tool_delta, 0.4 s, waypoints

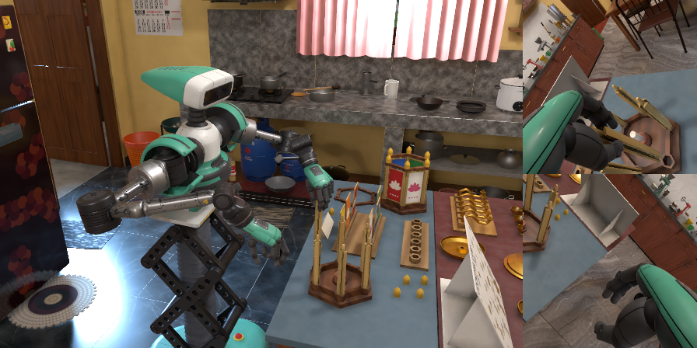R 3 700 1028, 0 100 0, 100 0 -5, 34, tips 15 22 124, 24 71 125, 6 71 125, -10 40 66, -21 39 60. L 179 736 1402, 10 99 -6, -45 9 89, 16, tips 17 -32 124, 21 -65 126, 4 -62 128, -10 -41 66, -22 -39 60. Base. Camera 1031, -1 40 92, 100 2 0

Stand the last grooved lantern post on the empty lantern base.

R500500500500500500501t500500500i500500500r500500500l501500499 L503505548500500500485t499494499m500507497r500500500l500501499
